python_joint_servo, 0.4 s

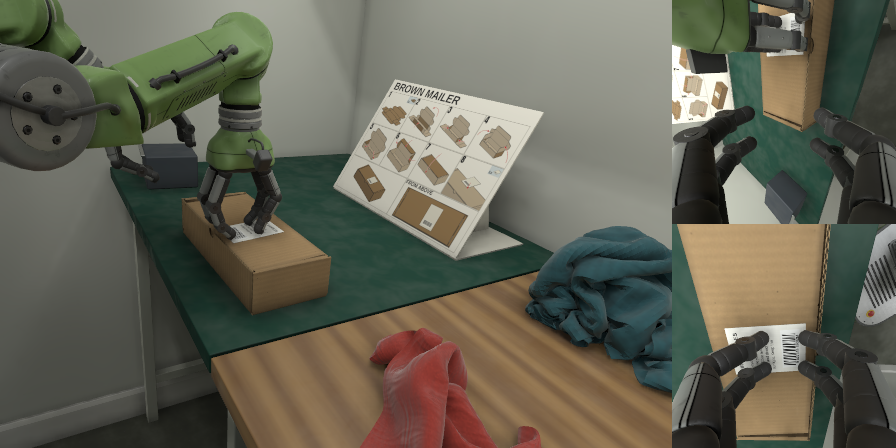R joints 6 -15 61 59 132 131 -19, 488 -245 78, 2 -1 -100, -81 58 -2, 29, tips 19 -22 146, 18 23 146, -18 23 147, -18 -22 146. L joints -38 -39 85 57 18 -72 23, 488 -113 164, 55 -39 -74, -60 43 -67, 59, tips 18 38 147, 18 -38 146, -18 -38 147, -18 38 147. Torso joints 751. Base. Camera -110 -603 371, 88 30 -38, 36 -93 9
right.servo_j([0.113, -0.264, 1.072, 1.025, 2.304, 2.286, -0.327])
right.gripper.move(0.029)
right.move_thumb(0.019, -0.022, 0.146)
right.move_index(0.018, 0.023, 0.146)
right.move_middle(-0.018, 0.023, 0.147)
right.move_ring(-0.018, -0.022, 0.146)
left.servo_j([-0.667, -0.689, 1.490, 1.000, 0.309, -1.257, 0.398])
left.gripper.move(0.059)
left.move_thumb(0.018, 0.038, 0.147)
left.move_index(0.018, -0.038, 0.146)
left.move_middle(-0.018, -0.038, 0.147)
left.move_ring(-0.018, 0.038, 0.147)
torso.move(0.751)
base.move(0.000, 0.000, 0.000)

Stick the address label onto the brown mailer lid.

right.servo_j([0.115, -0.287, 1.172, 1.003, 2.229, 2.402, -0.409])
right.gripper.move(0.030)
right.move_thumb(0.019, -0.024, 0.147)
right.move_index(0.018, 0.023, 0.147)
right.move_ring(-0.018, -0.023, 0.147)
left.servo_j([-0.667, -0.691, 1.491, 1.002, 0.309, -1.258, 0.399])
left.gripper.move(0.060)
